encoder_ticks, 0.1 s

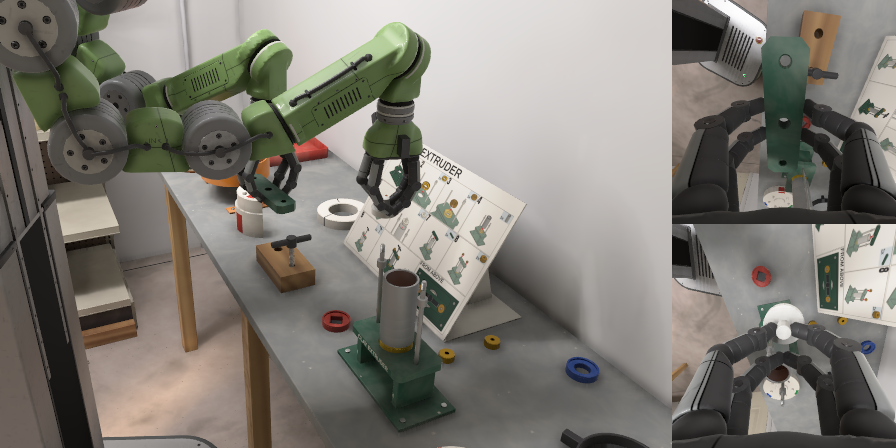R joints -15 16 57 45 107 162 109, 570 -66 290, 0 0 -100, 97 23 0, 10, tips 19 -12 146, 18 13 146, -18 4 146, -18 -6 146. L joints -21 -49 88 78 109 161 -21, 359 87 248, -1 0 -100, 88 48 -1, 34, tips 18 25 146, 18 -25 147, -18 -25 146, -18 25 146. Torso joints 806. Base. Camera 414 -1038 756, 6 89 -46, 100 -6 2
1872,2227,2693,2563,3270,3893,3291,10,19,-12,146,18,13,146,-18,4,146,-18,-6,146,1807,1495,3047,2936,3289,3877,1808,34,18,25,146,18,-25,147,-18,-25,146,-18,25,146,806,0,0,2048

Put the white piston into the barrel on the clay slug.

1863,2224,2700,2561,3263,3897,3294,0,19,6,137,18,-14,132,-18,-23,129,-18,21,130,1816,1482,3048,2949,3292,3875,1802,19,18,1,137,18,9,132,-18,7,133,-18,-7,133,806,17,-47,2017
